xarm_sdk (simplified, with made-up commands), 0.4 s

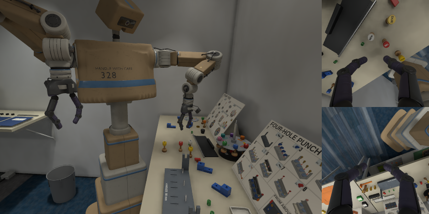R 345 -249 1089, 1 0 -100, -57 82 0, 40, tips 0 -29 146, 0 28 147. L 195 342 924, -9 -2 -100, 32 -95 -1, 38, tips 0 28 146, 0 -27 146. Base. Camera 973 -206 1291, -87 43 -26, 44 90 1
right.set_servo_cartesian([345.1, -249.4, 1089.2, -179.8, 0.3, -145.1])
right.set_gripper_position(271)
right.move_thumb(0.0, -28.7, 146.5)
right.move_index(0.0, 28.0, 146.6)
left.set_servo_cartesian([195.5, 341.5, 924.4, -179.3, 5.2, 18.7])
left.set_gripper_position(259)
left.move_thumb(0.0, 27.7, 146.3)
left.move_index(0.0, -27.4, 146.4)
base.move(0.0, 0.0, 0.0)

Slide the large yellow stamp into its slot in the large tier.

right.set_servo_cartesian([345.1, -250.5, 1088.9, -179.9, 0.3, -145.1])
right.set_gripper_position(273)
right.move_index(0.0, 28.4, 146.8)
left.set_servo_cartesian([180.1, 238.3, 888.9, -180.2, 10.9, 15.4])
left.set_gripper_position(258)
left.move_thumb(0.0, 27.9, 145.9)
left.move_index(0.0, -27.7, 146.1)
